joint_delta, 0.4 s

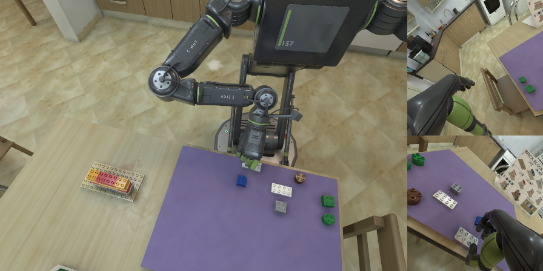R joints 61 39 -90 130 23 -97 97, 390 -115 39, 1 -1 -100, 99 -16 1, 15, tips 17 25 106, 17 68 107, 6 44 73, -10 40 66, -22 39 59. L joints 84 67 -54 120 74 -93 48, 446 286 305, 0 -1 -100, -100 0 0, 96, tips 15 12 123, 21 -106 124, 4 -106 125, -13 -107 122, -28 -104 102. Torso joints 359. Base. Camera 746 -232 738, -53 -7 -85, -11 99 -1

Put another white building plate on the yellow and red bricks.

R476504475472459536507501t500502501i500500501m500500500r500500500l500500501
